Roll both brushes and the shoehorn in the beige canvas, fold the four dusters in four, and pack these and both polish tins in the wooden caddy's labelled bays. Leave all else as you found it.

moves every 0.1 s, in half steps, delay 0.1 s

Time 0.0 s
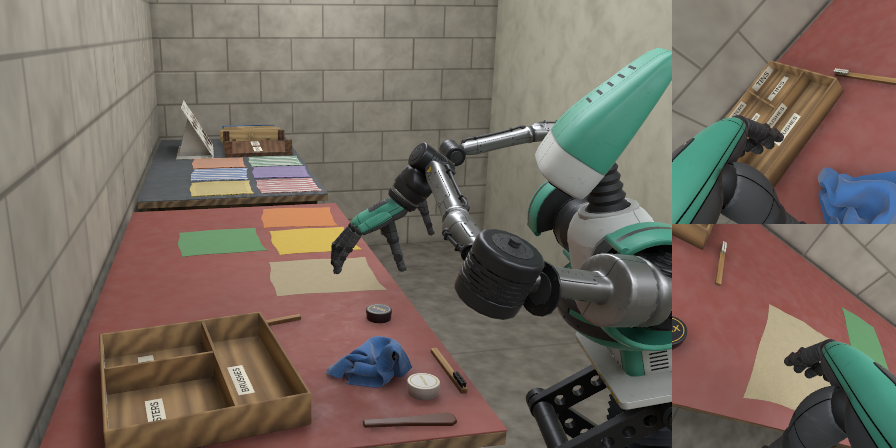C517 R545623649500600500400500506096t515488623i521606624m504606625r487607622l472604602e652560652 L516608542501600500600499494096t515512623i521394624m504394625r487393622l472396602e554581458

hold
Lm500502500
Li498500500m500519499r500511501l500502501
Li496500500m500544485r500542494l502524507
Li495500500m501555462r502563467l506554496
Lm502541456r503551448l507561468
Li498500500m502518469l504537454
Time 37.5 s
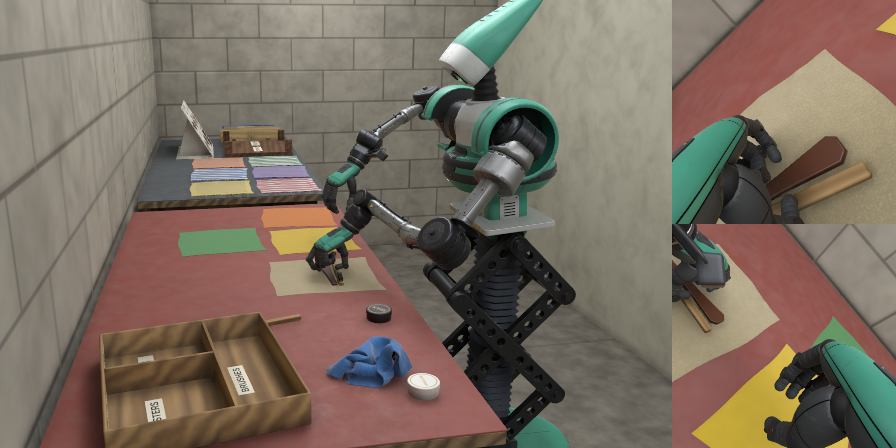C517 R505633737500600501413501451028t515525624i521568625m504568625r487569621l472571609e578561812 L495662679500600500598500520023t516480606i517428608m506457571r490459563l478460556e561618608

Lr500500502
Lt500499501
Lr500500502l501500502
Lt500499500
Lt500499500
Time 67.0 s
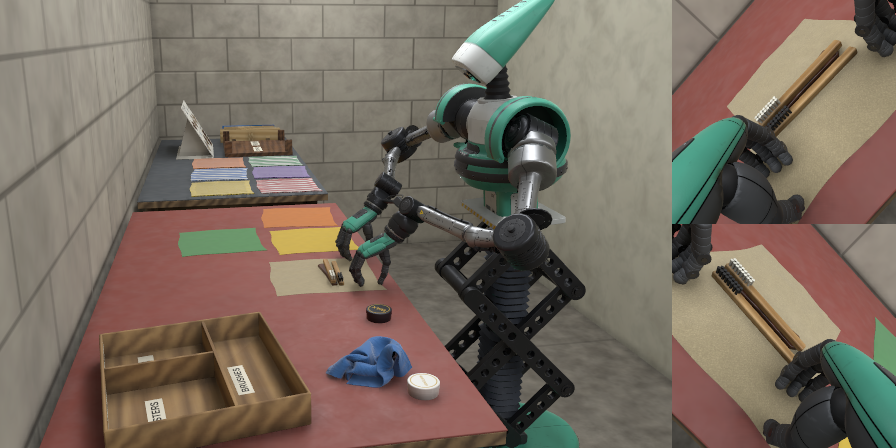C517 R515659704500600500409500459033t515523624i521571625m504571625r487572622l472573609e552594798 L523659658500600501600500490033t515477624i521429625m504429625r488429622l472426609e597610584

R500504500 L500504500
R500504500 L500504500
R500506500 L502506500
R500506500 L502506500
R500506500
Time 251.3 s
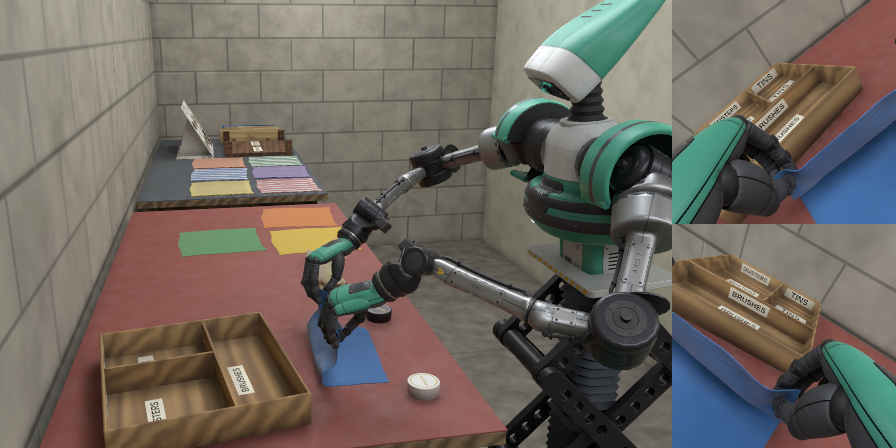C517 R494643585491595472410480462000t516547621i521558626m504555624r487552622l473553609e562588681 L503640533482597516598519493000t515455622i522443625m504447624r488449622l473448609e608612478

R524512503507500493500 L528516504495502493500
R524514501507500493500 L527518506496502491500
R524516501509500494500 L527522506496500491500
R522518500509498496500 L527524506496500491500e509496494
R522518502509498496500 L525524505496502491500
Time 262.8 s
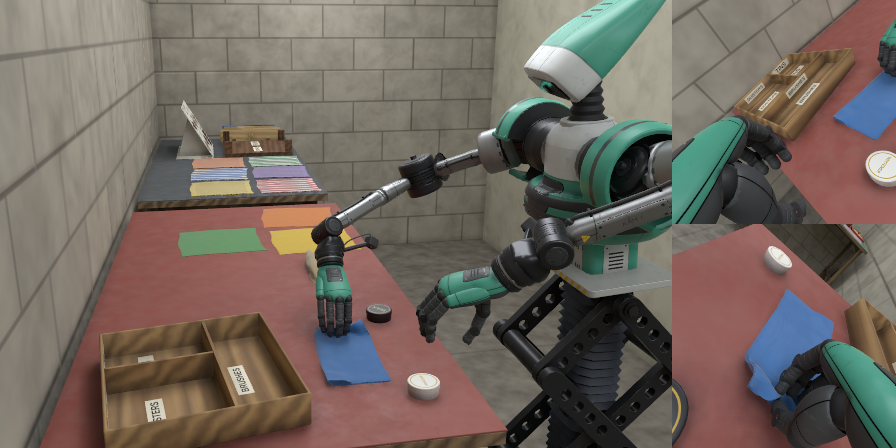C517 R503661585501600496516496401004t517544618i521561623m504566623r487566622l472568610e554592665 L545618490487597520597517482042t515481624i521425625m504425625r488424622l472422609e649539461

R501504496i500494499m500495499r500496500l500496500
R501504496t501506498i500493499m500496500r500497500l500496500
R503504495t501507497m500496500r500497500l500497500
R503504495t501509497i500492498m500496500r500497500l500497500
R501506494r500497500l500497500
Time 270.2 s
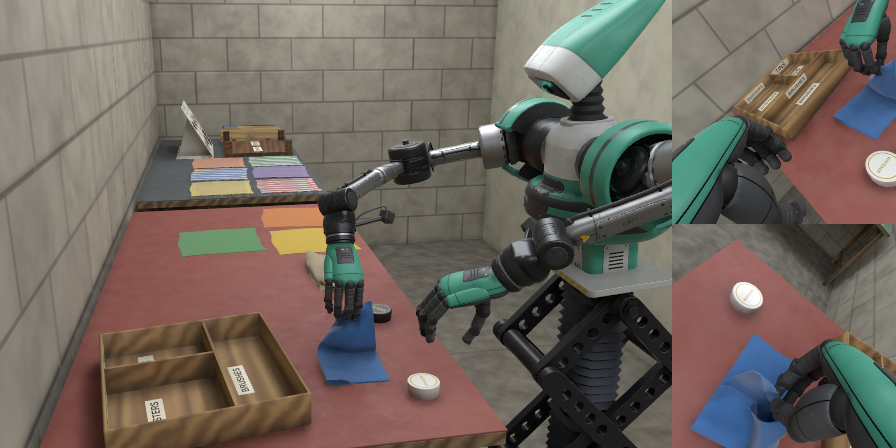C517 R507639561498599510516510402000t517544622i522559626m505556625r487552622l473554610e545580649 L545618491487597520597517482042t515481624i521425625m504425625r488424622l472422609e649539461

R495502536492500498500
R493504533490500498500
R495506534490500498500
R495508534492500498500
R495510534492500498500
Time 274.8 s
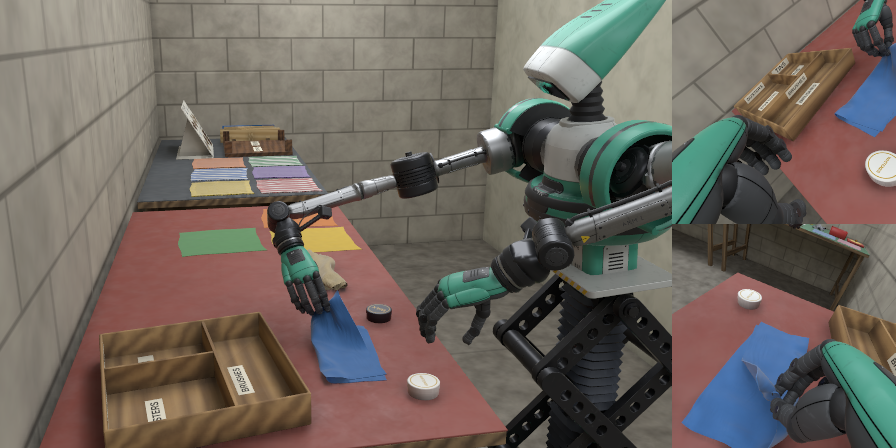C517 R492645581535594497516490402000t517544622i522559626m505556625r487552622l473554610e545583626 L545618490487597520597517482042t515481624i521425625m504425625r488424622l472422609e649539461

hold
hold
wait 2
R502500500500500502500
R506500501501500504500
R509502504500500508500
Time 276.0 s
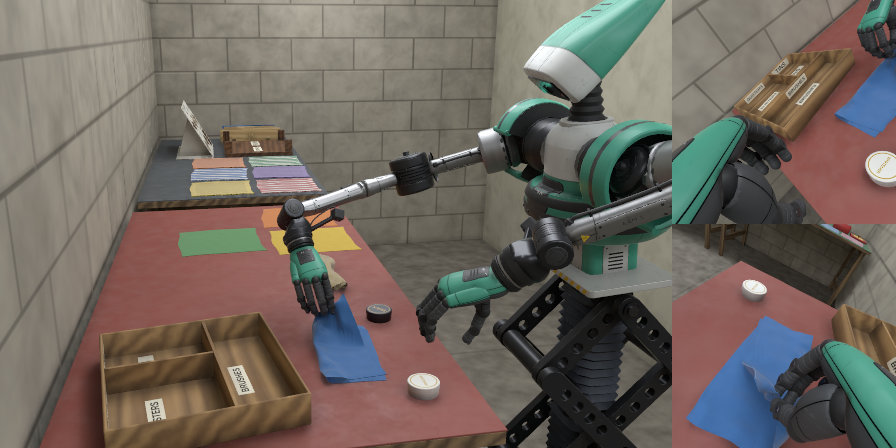C517 R496648582524597498516494402000t517544622i522559626m505556625r487552622l473554610e547587650 L545618490487597520597517482042t515481624i521425625m504425625r488424622l472422609e649539461

R518508502501500515500
R516510501500502512500
R514512501500502510500
R512514500500500510500
R512516500500500510500
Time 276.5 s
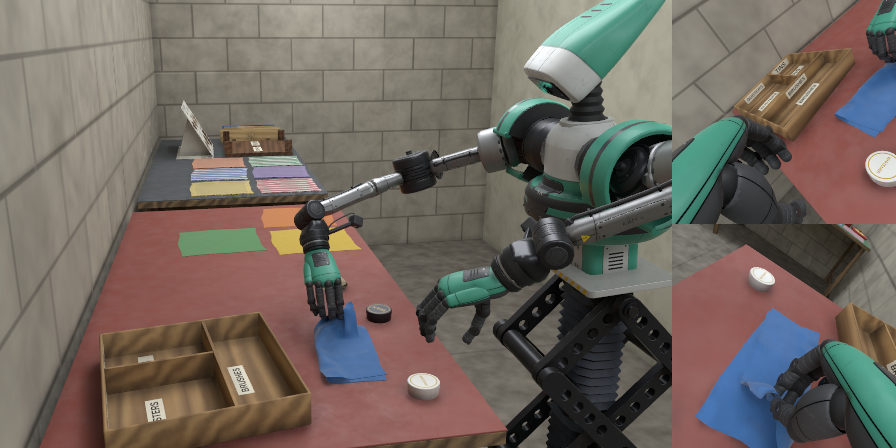C517 R500651583512599499516497401000t517544622i522559626m505556625r487552622l473554610e550588659 L545618491487597520597517482042t515481624i521425625m504425625r488424622l472422609e649539461

R512520502500500508500
R512522500500500508500
R510520500500500510500
R510518500500500508500
R508516502501500506500
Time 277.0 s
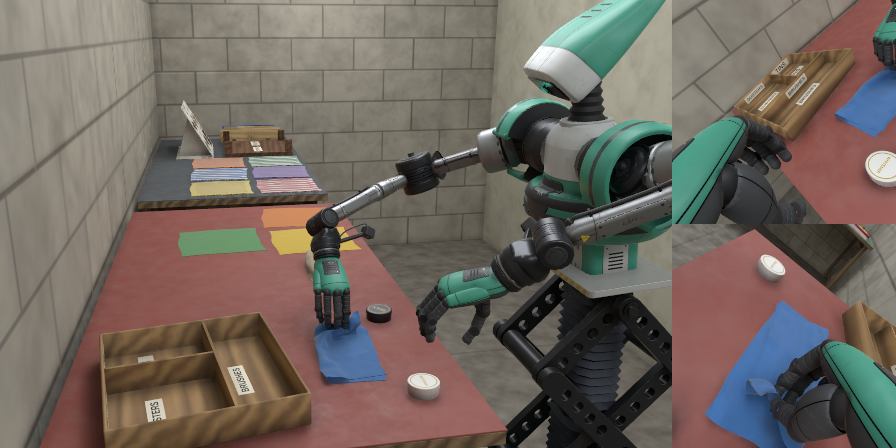C517 R503656583503600499516499401000t517544622i522559626m505556625r487552622l473554610e552590664 L545618491487597520597517482042t515481624i521425625m504425625r488424622l472422609e649539461

R506512501501500504500
R504508501501500504500e499494504
R502502500504500503500t500511496i499488496m500496498r500502500l500502500
R499498504504500501500t498499500i499495498m500501499r500506500l500506500
R499500504506500501500t498488502i499502499m499505500r500509500l499510500
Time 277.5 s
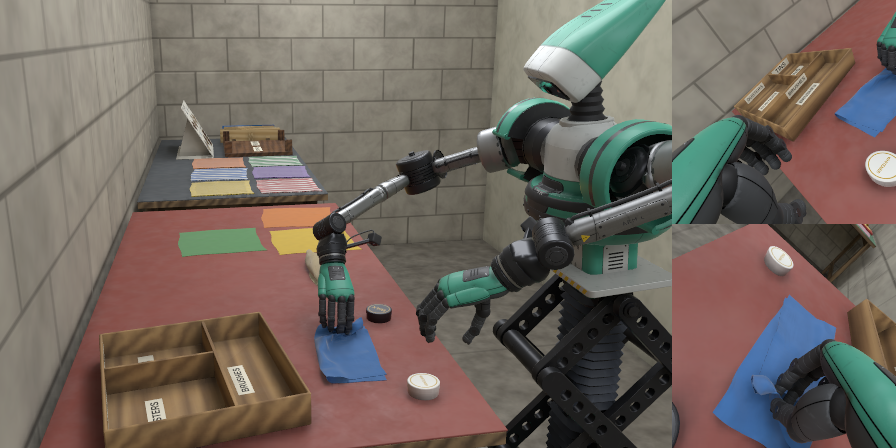C517 R504659583499600502516502401000t517544622i522559626m505556625r487553622l473555610e552589664 L545618491487597520597517482042t515481624i521425625m504425625r488424622l472422609e649539461

R499500506506500501500t498489503i499501500m499503501r500506500l500506500
R499498504506500501500t498485502i500507500m500508501r500508500l500507500
R499498504506500501500t499494501i500504500m500504500r500504500l500503500
R501498504506500501500t500494500i500506500m500506500r500507500l500507500
R501498504506500501500t500499500i500502500m500501500r500502500l500503500
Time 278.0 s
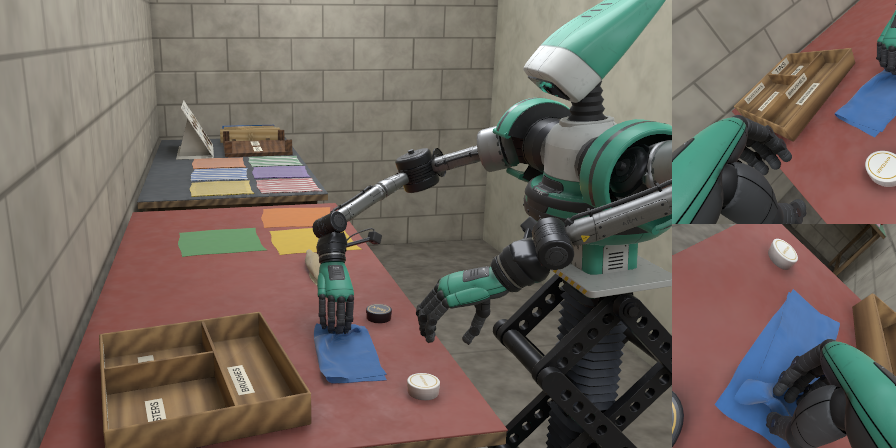C517 R503658585498600507516507402020t515529624i521563625m504564625r487564622l472565610e551588664 L545618491487597520597517482042t515481624i521425625m504425625r488424622l472422609e649539461

R499498506506500501500t500495500i500506500m500505500r500506500l500506500
R499496504506500501500t500498500i500502500m500502500r500502500l500502500
R499496504506500501500t500494500i500506500m500506500r500506500l500506500
R499498504506500501500t500498500i500502500m500502500r500502500l500502500
R499498504506500501500t500493500i500506500m500506500r500506500l500506500
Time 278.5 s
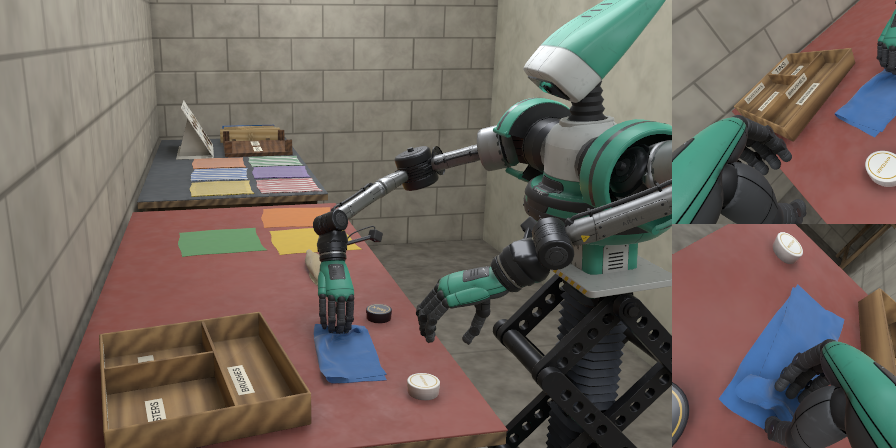C517 R503658586497599513516513402031t515524624i521570625m504570625r487571622l472573610e551586664 L545618491487597520597517482042t515481624i521425625m504425625r488424622l472422609e649539461

R501498504506500499500t500498500i500502500m500502500r500502500l500502500
R501498504506500499500t500493500i500506500m500507500r500506500l500506499
R499496506506500501500t500498500i500502500m500502500r500502500l500502499
R499496506506500501500t500493500i500506500m500507500r500506500l500506500
R499496504506500501500t501498500i500502500m500502500r500502500l500502500
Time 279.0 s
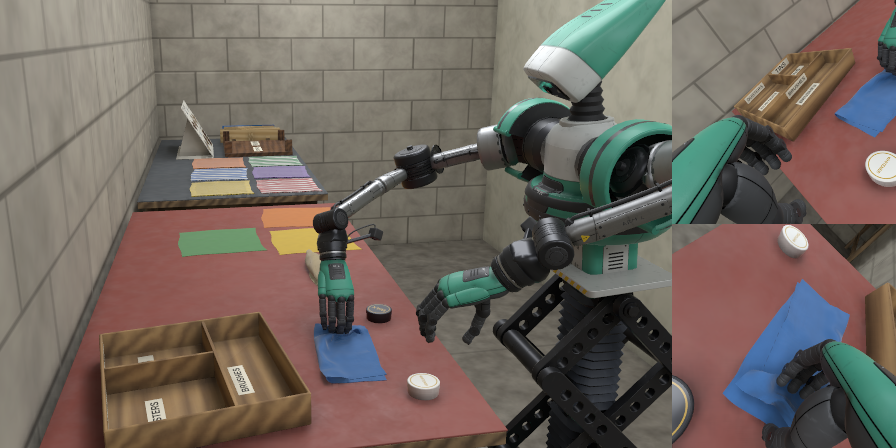C517 R503657588497598518516518403043t514518624i521576625m504576625r487576622l472578609e550585663 L545618491487597520597517482042t515481624i521425625m504425625r488424622l472422609e649539461

R500490502t501493500i500507500m500507500r500507500l501504500
R500482500502500500500t500491500i500509500m500508500r500509500l501507500
R500474500t500492500
R500466498
R501468496i500501500l500502500
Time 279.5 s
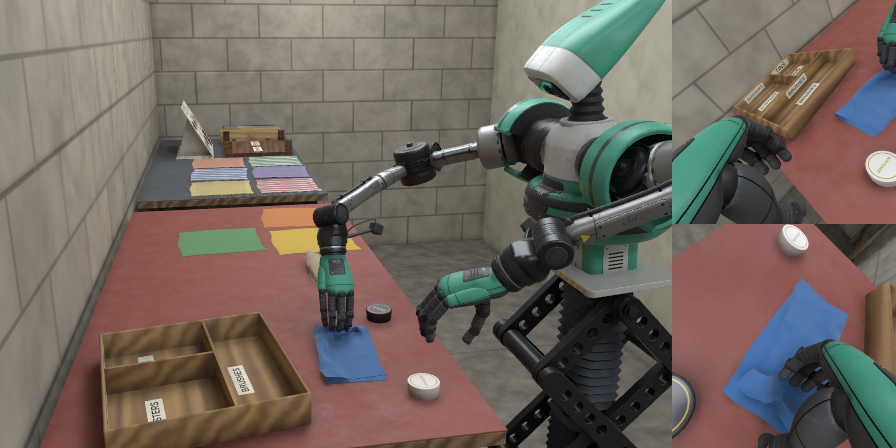C517 R503653588496598521516521404064t515508624i521586625m504586625r487587622l473588609e549582664 L545618491487597520597517482042t515481624i521425625m504425625r488424622l472422609e649539461

R503474495
R503482486496500499500
R503488476490500498500
R506492462488500498500e497500487
R508492451488500498500
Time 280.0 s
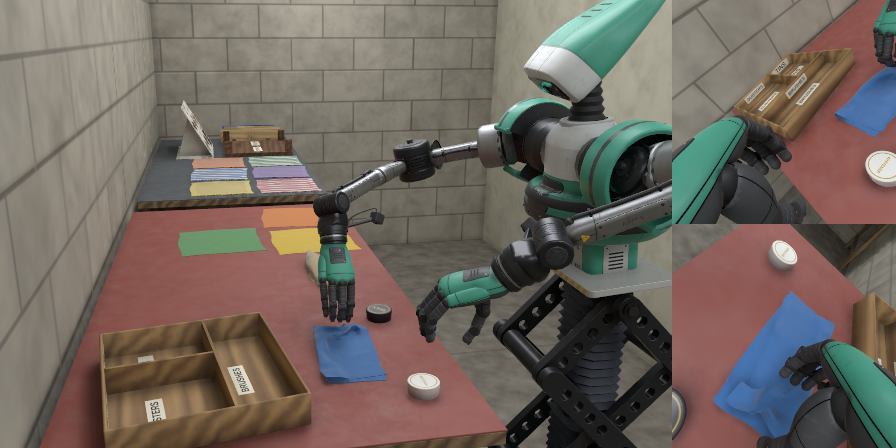C517 R504647584497599516516516403065t515507624i521587625m504587625r487587622l472590609e549582662 L545618491487597520597517482042t515481624i521425625m504425625r488424622l472422609e649539461

R508494449490500498500
R510498453490500498500
R506500460490500500500
R507504467490500500500
R504508468492500498500
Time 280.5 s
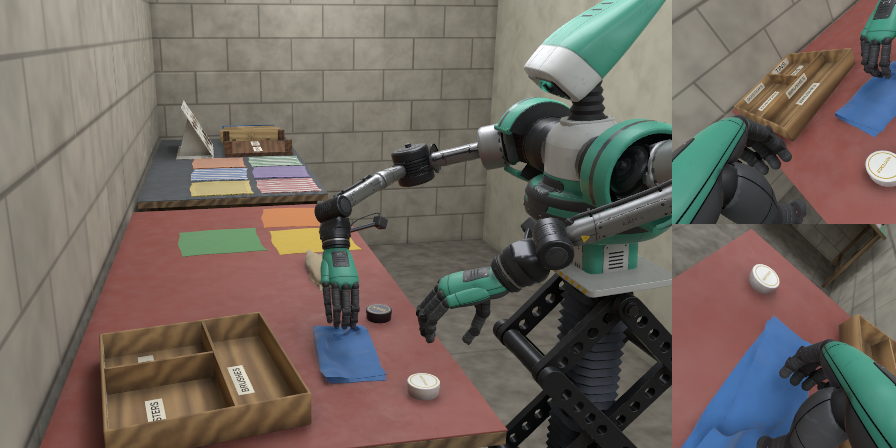C517 R506647571498600507516507402065t515507624i521587625m504587625r487588622l472590609e548584657 L545618490487597520597517482042t515481624i521425625m504425625r488424622l472422609e649539461

R504510468492500498500
R506512471492500498500
R505510475492500498500
R503508484494500501500
R502506490496500501500
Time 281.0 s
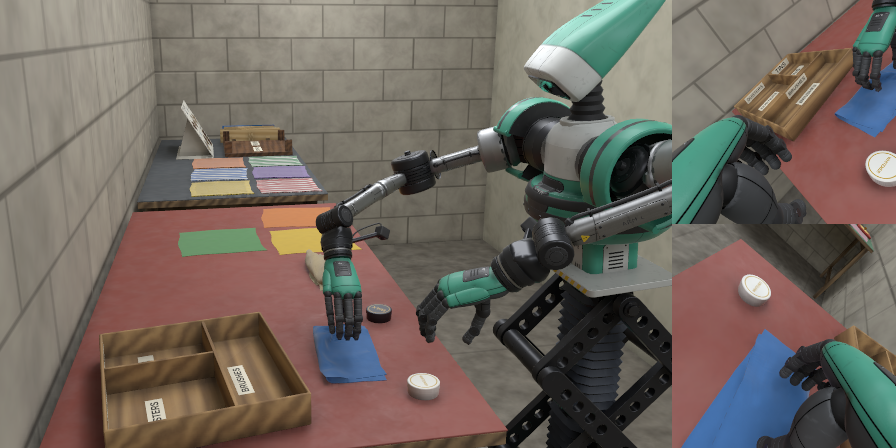C517 R507650563500600500516500401065t515507624i521587625m504587625r487588622l472590609e548588653 L545618490487597520597517482042t515481624i521425625m504425625r488424622l472422609e649539461

R501502494
hold
hold
hold
R500504502
R500512502
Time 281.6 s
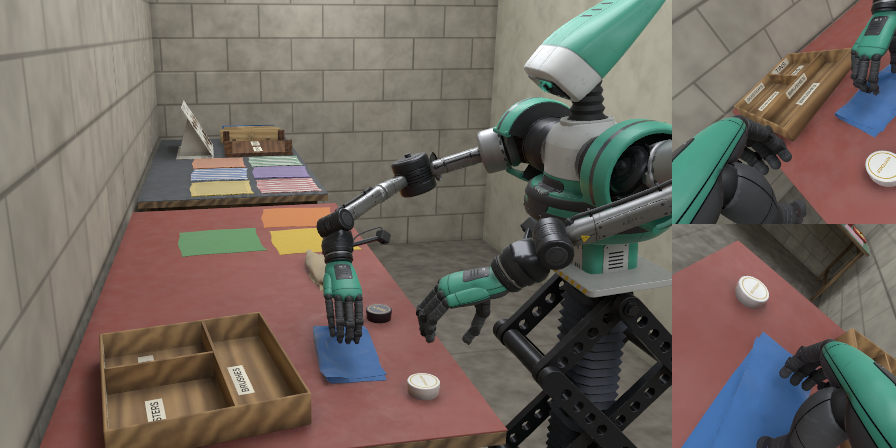C517 R507650562500600498516498401065t515507624i521587625m504587625r487588622l472590609e548589652 L545618490487597520597517482042t515481624i521425625m504425625r488424622l472422609e649539461

R500520502
R499524504500500498500e501506496
R499528504e501506496
R499526504
R499522504
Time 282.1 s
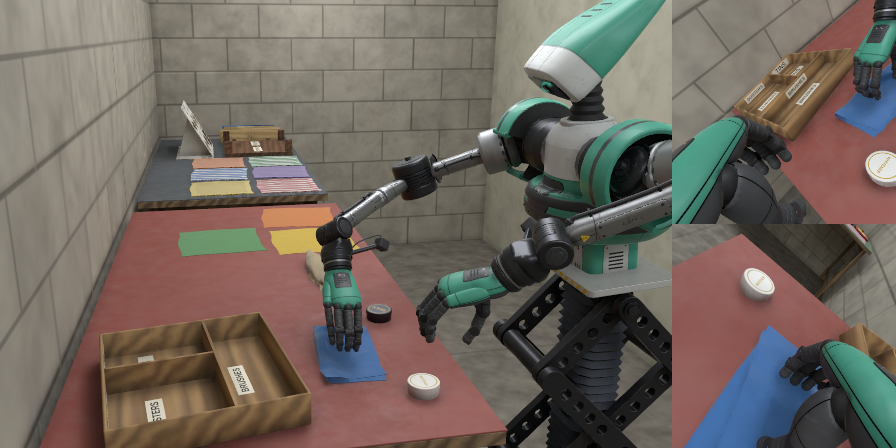C517 R507657562501600499516499401065t515507624i521587625m504587625r487588622l472590609e549591651 L545618491487597520597517482042t515481624i521425625m504425625r488424622l472422609e649539461

R500514502
hold
hold
R500500500
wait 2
R502502500
R502504500
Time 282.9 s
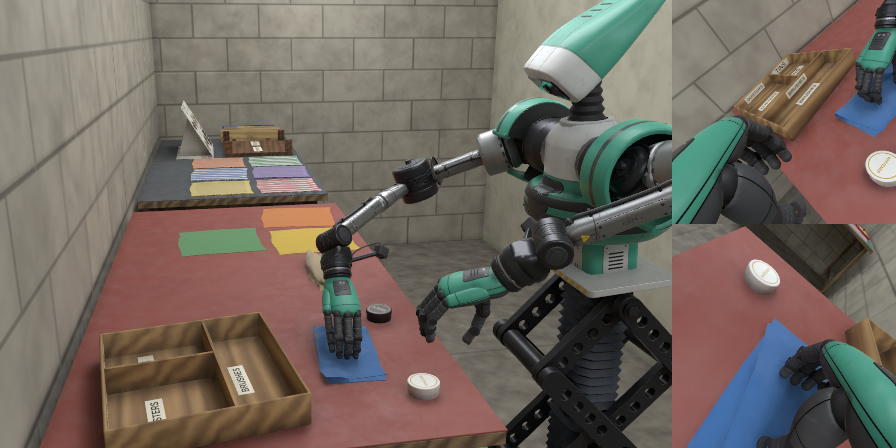C517 R507659563500600499516498401065t515507624i521587625m504587625r487588622l472590609e549592651 L545618491487597520597517482042t515481624i521425625m504425625r488424622l472422609e649539461

R500506500
R500506500
R500506500
hold
hold
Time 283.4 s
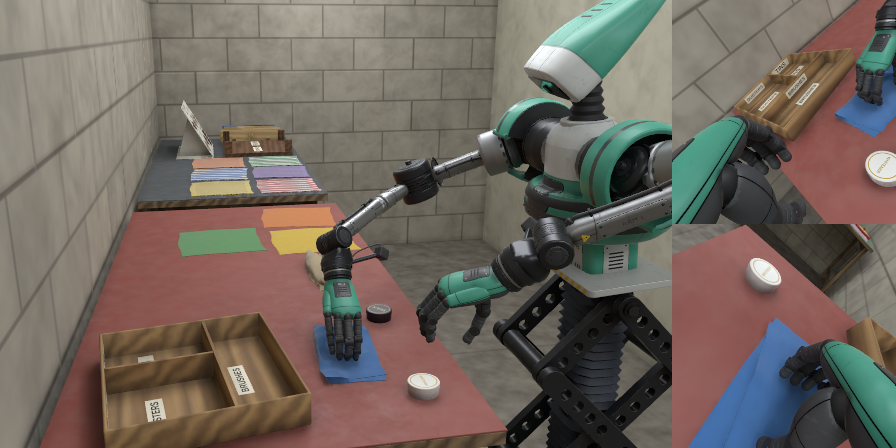C517 R507660563500600499516499401066t515506624i521587625m504587625r487588622l472590609e549592650 L545618491487597520597517482042t515481624i521425625m504425625r488424622l472422609e649539461

R500508502t499503500i500498500m500498500r500498500l500498500
Rt500511500i500495500m500497500r500494500l500494500
R500506502t500521499i500490500m500495500r500494500l500494500
R500506500t501527497i500487499m500493499r500495500l500496500
Ri500489499m500492499r500494500l500495500
Rt501511498i500492499m500492499r500491500l500492500
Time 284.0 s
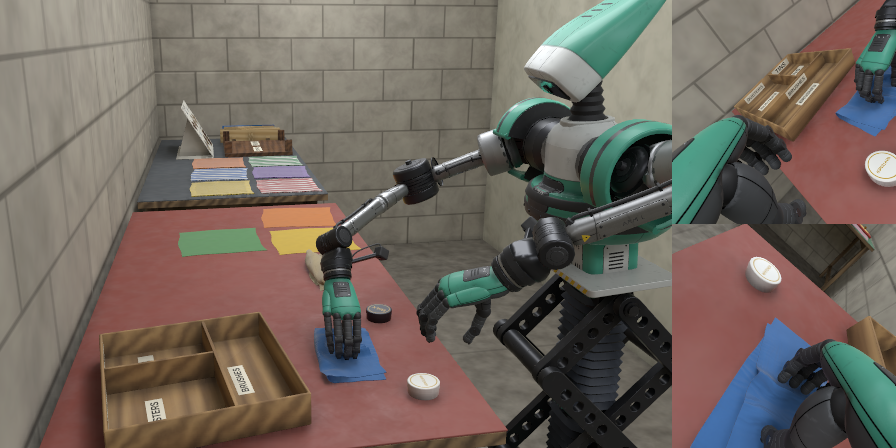C517 R507660563500600499516499401037t516526623i521575625m504580625r487581622l473583609e549592650 L545618491487597520597517482042t515481624i521425625m504425625r488424622l472422609e649539461

Rt500502500m500494500r500491500l500492500
Rt499495501i500499500m500498500r500496500l500497500
Rt499488502i500506501m500503501r500504500l500504500
Rt499483502i500509501m500506501r500508500l500507500
Rt499483502i500509501m500506501l500506500
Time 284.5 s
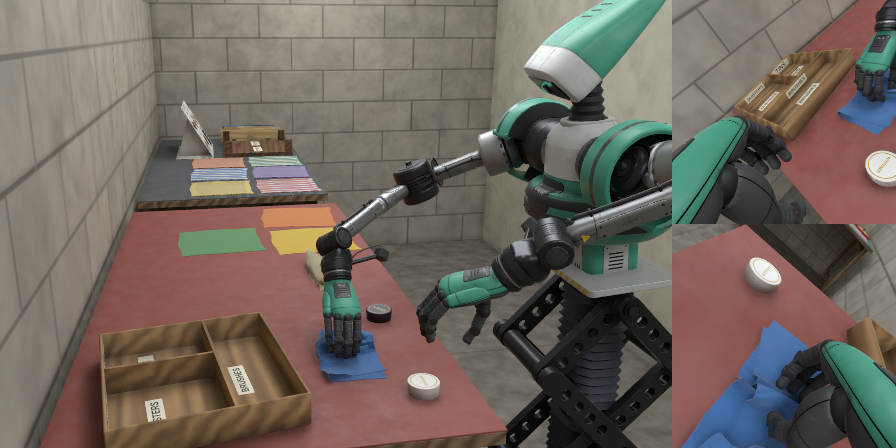C517 R507660562500600498516498401033t516527623i521573625m504576625r487575622l472578609e549592650 L545618491487597520597517482042t515481624i521425625m504425625r488424622l472422609e649539461

Rt499485501i500507500
Rt500487501i500503500
Rt500490501i501500500
Rt500498501i500497500m500498500r500498500l500498500
Rt500507500r500495500l500495500
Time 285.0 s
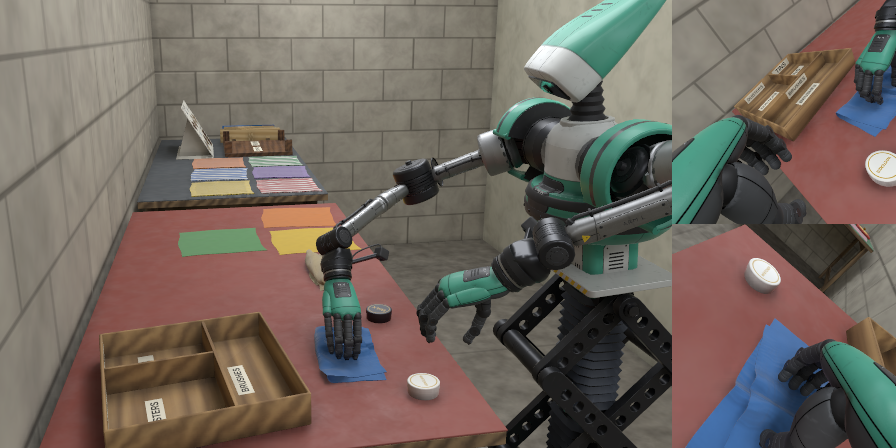C517 R507660562500600499516499401054t515511624i521581625m504580625r487580622l472582609e549592650 L545618490487597520597517482042t515481624i521425625m504425625r488424622l472422609e649539461

Rt501518498i499494499m500496499r500496500
Rt502527495i500490499m500495499
Rt502528493i500488498m500493498r500498500l500498500
Rt502517496i500490499m500493499r500495500l500496500
Rt500503500i500495500m500494500r500493500l500493500
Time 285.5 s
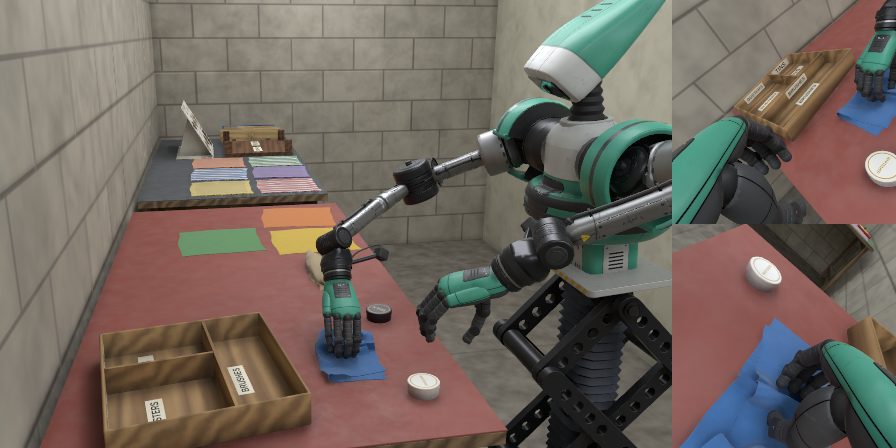C517 R507661563500600499516499401017t516539619i521569624m504573624r487575622l472576609e549592650 L545618491487597520597517482042t515481624i521425625m504425625r488424622l472422609e649539461

R502504502t499495503i500498501r500493500l500493500
R502506502t499493503i500500501m500498501r500494500l500494500
Rt499493503r500495500l500496500
R499508504m500498501l500497500
Rt500496501r500498500l500498500
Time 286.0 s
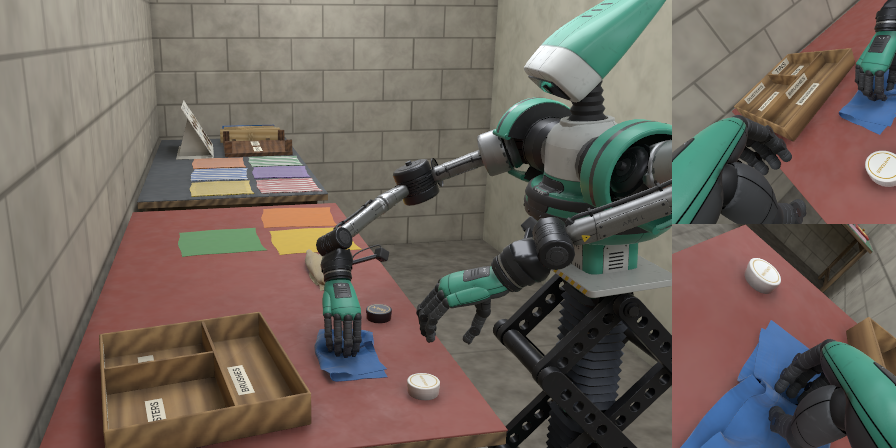C517 R507661562500600498516498401017t516535622i521566625m504569625r487565622l472567609e549593650 L545618491487597520597517482042t515481624i521425625m504425625r488424622l472422609e649539461

Rt500495501i500501500
Rt499493501i500503500m500501500r500502500l500501500
R501508504t499490502i500505501m500503501r500506500l500506500
Rt499487502i500507501m500505501r500509500l500509500
Rt500487502m500505501l500508500
R500508502t500487501i501505500m500505500r500504500
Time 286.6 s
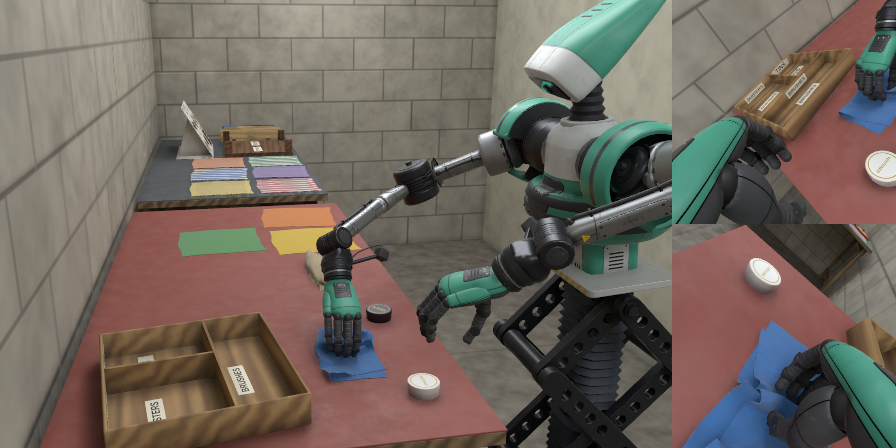C517 R507660562500600498516498401027t515529623i521570625m504570625r487571622l472573610e549592650 L545618491487597520597517482042t515481624i521425625m504425625r488424622l472422609e649539461

R500508502t500488501i501504500m500504500
Rt500489501
Rt500496501i500498500m500499500r500498500l501498500
Rt501507500i499496500r500495500l501495500
R501506504t502518497i499491499m500495499
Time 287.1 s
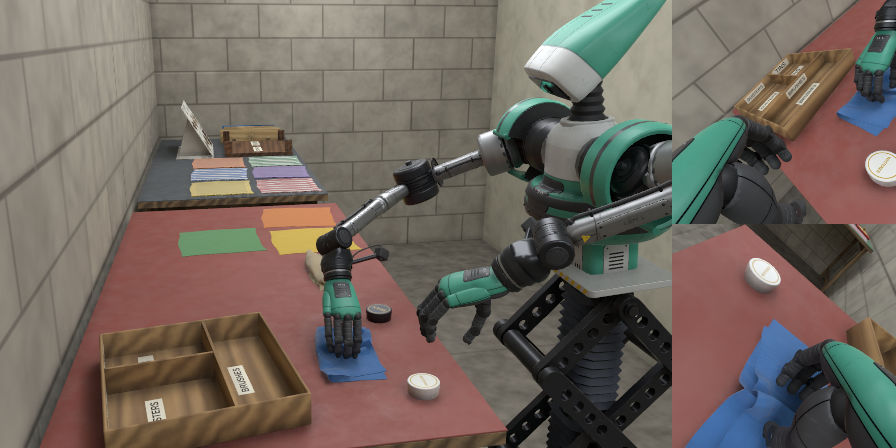C517 R507660562500600499516499401038t515521624i521573625m504574625r487572622l472575610e549592650 L545618490487597520597517482042t515481624i521425625m504425625r488424622l472422609e649539461

Rt502526493i499488497m500494498
Rt502523493i500488497m500493498r500498500l500497500
R500506502t501513496i500491498m500494499r500496500l500496500
Rt500505499i500494499
Rt500501501i500495500m500499501r500496500l500497500
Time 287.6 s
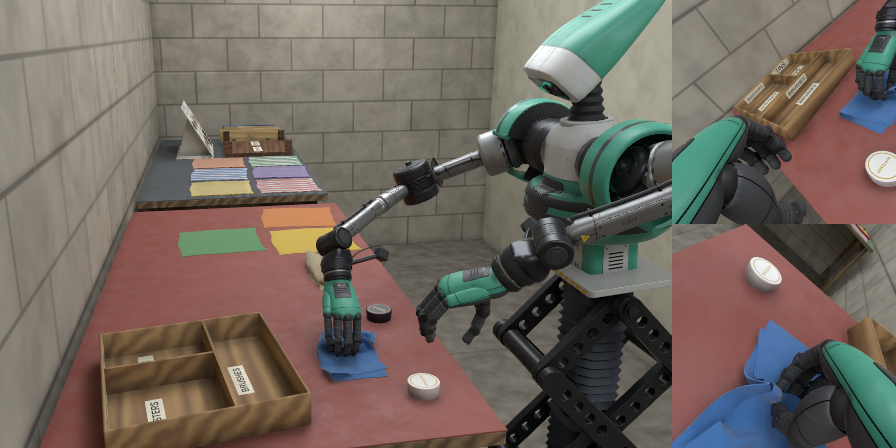C517 R507661563500600498516498401010t516540620i521566624m504565623r487566622l473568610e549593650 L545618491487597520597517482042t515481624i521425625m504425625r488424622l472422609e649539461

R500506500t500500501l500497500
Rt500499501m500500501r500497500l500497500
R502508502t500502500i500495499m500499500l500497500
Rt501508497i500493498m500497499r500498500
Rt501511496i500491498m500496499
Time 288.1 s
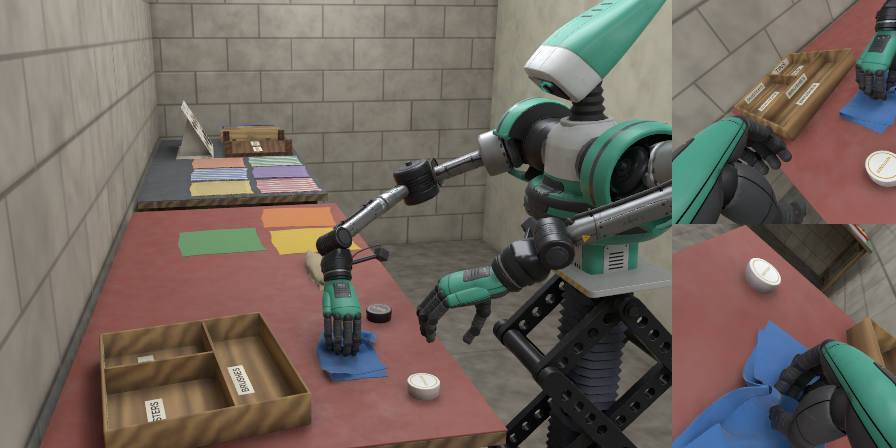C517 R507661562500600498516498401011t515538622i521565625m504564624r487562622l473563610e549593650 L545618490487597520597517482042t515481624i521425625m504425625r488424622l472422609e649539461

Rt502516494i499488497m500495499r500499500
Rl500499500
Rt503516494i499487496r500498500
R500508502i500486496m500498500l500498500
R500506502i500486496r500498500
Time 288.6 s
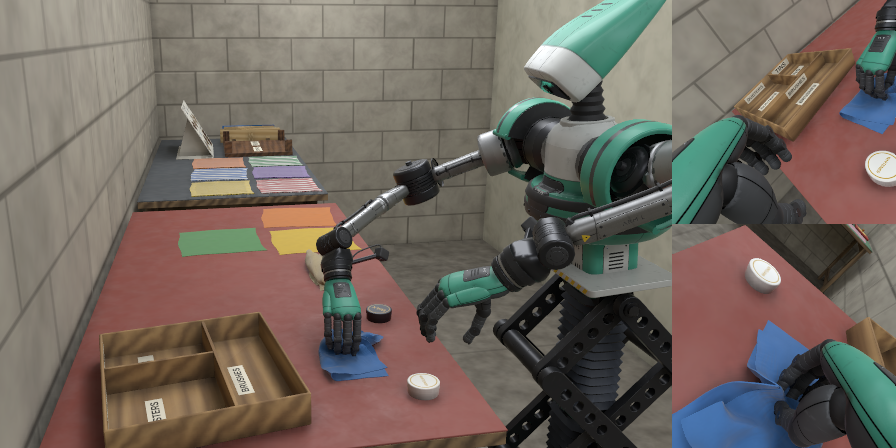C517 R507661562500600498516498401001t514545620i521562625m504560624r487560622l473562610e549593650 L545618491487597520597517482042t515481624i521425625m504425625r488424622l472422609e649539461

Rt504512495i500488496m501496499r500498500l500498500
R502508502i499488496l500498500
hold
Rt503513495m500496499r500499499
Ri499487496
Rm500495498r500499500l500499500
Rr500498500
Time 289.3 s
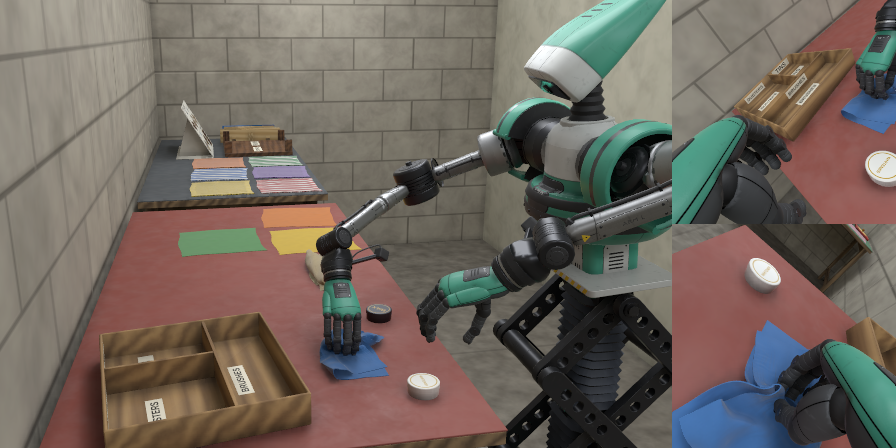C517 R507660562500600498516498401001t514545621i521561625m504560624r487557622l472559610e549593650 L545618491487597520597517482042t515481624i521425625m504425625r488424622l472422609e649539461

Rt504514494i499486496m500494498l500499500
R500506502
Rl500499500
Rt504515494i500486495m500494498r500498500
Rl500499500
Rt504516493
R501508504i499485495l500499500
Rm501493497
hold
R500500500500500500500r500499500
R500500502
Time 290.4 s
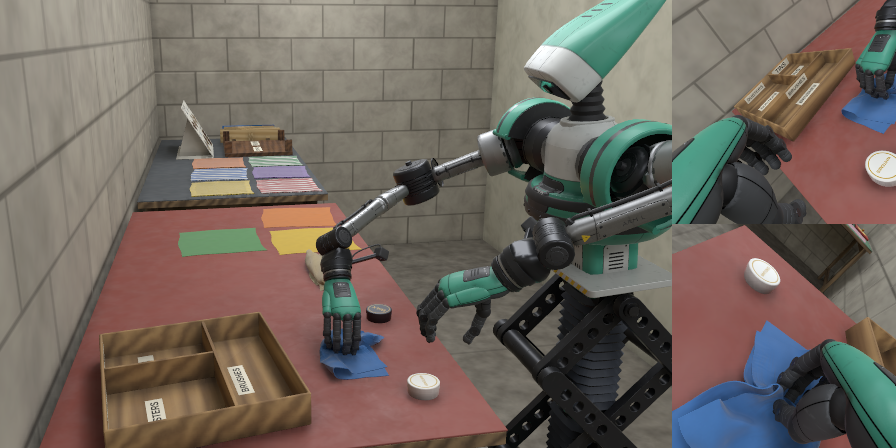C517 R507660562500600498516498401001t514544621i522561626m505559625r487555622l472556610e549593650 L545618490487597520597517482042t515481624i521425625m504425625r488424622l472422609e649539461

R502502502l500499500
R504494503502500502500r500499499
R504486503501500504500
R502476502499500504500
R502472502499500504500
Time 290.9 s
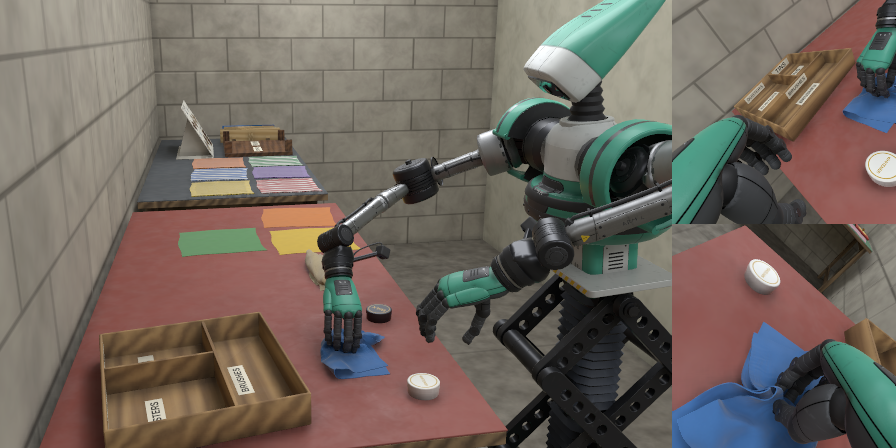C517 R507658563498600498516498401000t514544621i522560626m505559625r487554621l472556610e549591653 L545618491487597520597517482042t515481624i521425625m504425625r488424622l472422609e649539461

R502470500499500504500
R502470500499500504500
R500470502499500504500
R502470502499498504500
R502468502501498506500
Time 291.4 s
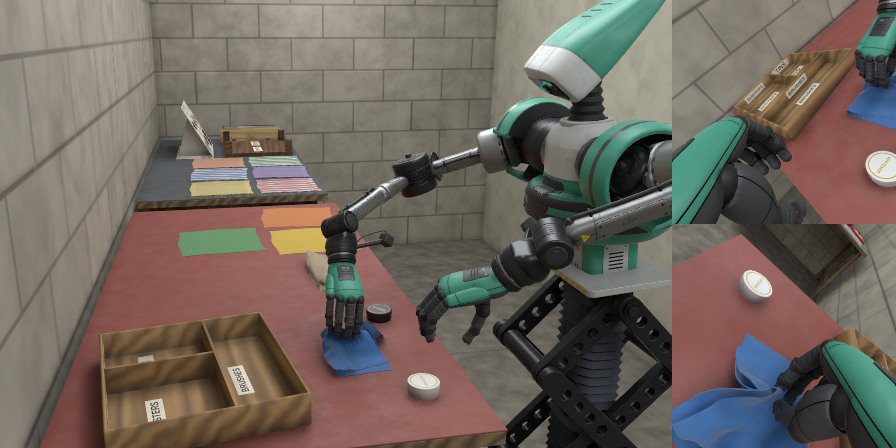C517 R507650563494600497516498401000t514544621i522560626m505559625r487554621l472556610e549588656 L545618490487597520597517482042t515481624i521425625m504425625r488424622l472422609e649539461

R501466504500500510500
R503464505498500510500t503517492e500476522
R503460507498500510500
R502458509500500510500
R502458509500500510500
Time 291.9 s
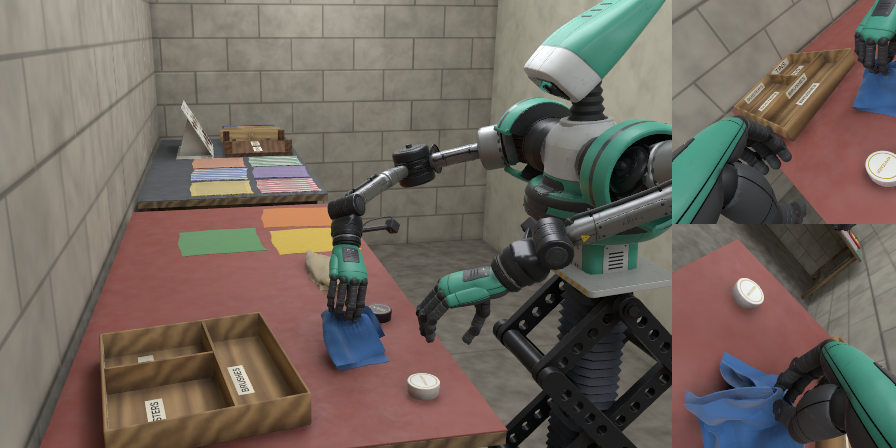C517 R507640564486599497517499401000t514544621i522560626m505559625r487554621l472556610e549582662 L545618491487597520597517482042t515481624i521425625m504425625r488424622l472422609e649539461

R502458509500500510500
R500462508500500510500
R500466508498500508500
R502472509499500506500
R501480504499500504500
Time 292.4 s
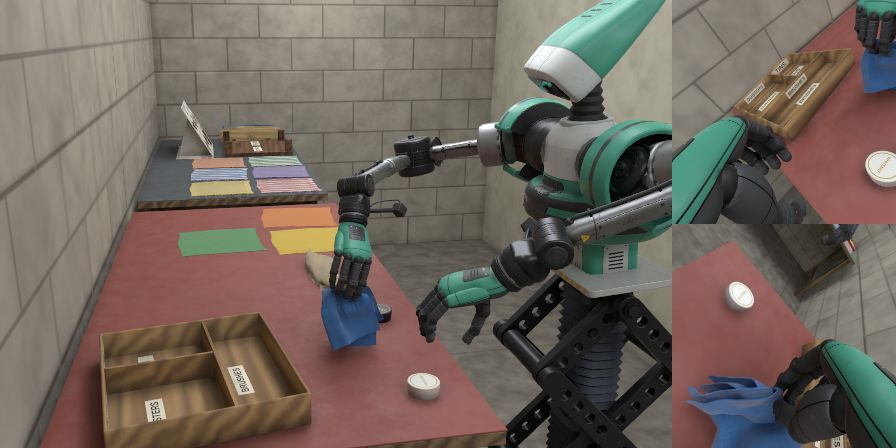C517 R507630567477597496517500401000t514544621i522560626m505559625r487554621l472555610e550578667 L545618491487597520597517482042t515481624i521425625m504425625r488424622l472422609e649539461

R500486502
hold
hold
hold
R500500500500500502500
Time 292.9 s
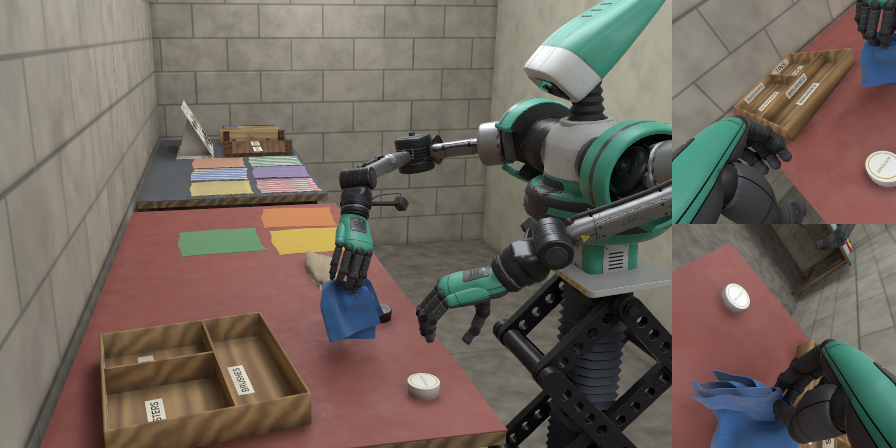C517 R507628567475597496517500401000t514544621i522560626m505559625r487554621l472555610e550578667 L545618491487597520597517482042t515481624i521425625m504425625r488424622l472422609e649539461

hold
hold
hold
hold
hold
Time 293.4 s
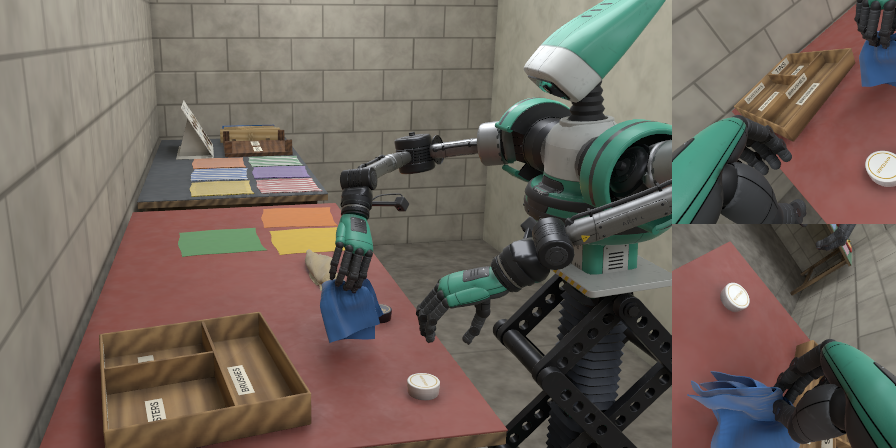C517 R507628567475597496517500401000t514544621i522560626m505559625r487554621l472556610e550578667 L545618491487597520597517482042t515481624i521425625m504425625r488424622l472422609e649539461

hold
hold
hold
hold
hold
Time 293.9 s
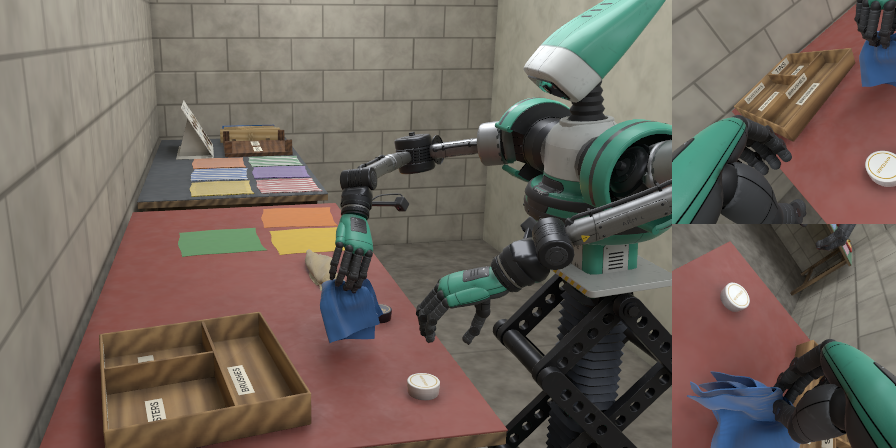C517 R507628567475597496517500401000t514544621i522560626m505559625r487554621l472556610e550578667 L545618491487597520597517482042t515481624i521425625m504425625r488424622l472422609e649539461

hold
R502498500
hold
hold
hold
